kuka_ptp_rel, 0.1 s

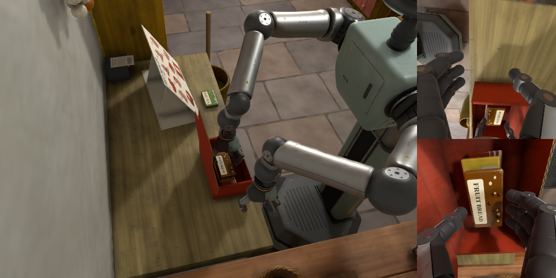R joints 103 2 -120 77 -63 19 -15, 572 6 927, 0 1 -100, -100 -2 0, 58, tips 0 -39 145, 23 36 146, 0 37 147, -23 37 147. L joints 111 40 -122 106 -68 10 -25, 522 232 961, 1 0 -100, 100 2 1, 67, tips 0 44 145, 23 -41 147, 0 -41 147, -23 -41 146. Torso joints 767. Base. Camera 796 666 1961, -14 -59 -79, -97 22 1

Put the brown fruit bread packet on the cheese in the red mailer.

R: PTP_REL {A1 1.36, A2 0.82, A3 1.18, A4 2.07, A5 -1.06, A6 0.28, A7 0.95}
R: GRIP(64.2)
L: PTP_REL {A1 -0.03, A2 -0.04, A3 -0.01, A4 -0.10, A5 0.01, A6 0.03, A7 -0.06}
L: GRIP(67.5)
